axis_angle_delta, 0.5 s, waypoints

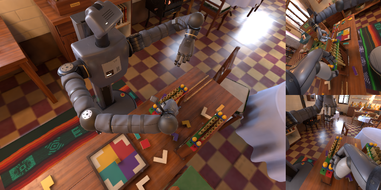R 505 34 1055, -52 4 -86, 0 100 5, 0, tips 21 44 80, 17 48 124, 6 44 74, -10 40 66, -22 38 59. L 380 280 1121, 2 -2 -100, -49 87 -2, 25, tips 15 -27 124, 24 -67 125, 6 -67 126, -10 -40 66, -22 -38 59. Base. Camera 685 -313 1730, -36 40 -84, 65 75 8

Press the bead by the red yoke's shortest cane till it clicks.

right position: -0.1 0.1 -0.6; rotation: -0.01 -0.97 0.23 22.2; thumb: 0.1 0.1 0.0; index: 0.0 0.0 0.1; middle: 0.0 0.0 0.0; ring: 0.0 0.0 0.0; little: 0.0 0.0 0.0
left position: 0.0 0.0 0.0; thumb: 0.0 0.0 0.0; index: 0.0 0.0 0.1; middle: 0.0 0.0 0.0; ring: 0.0 -0.1 -0.1; little: 0.0 0.0 0.0
base: 0.0 0.0 0.0
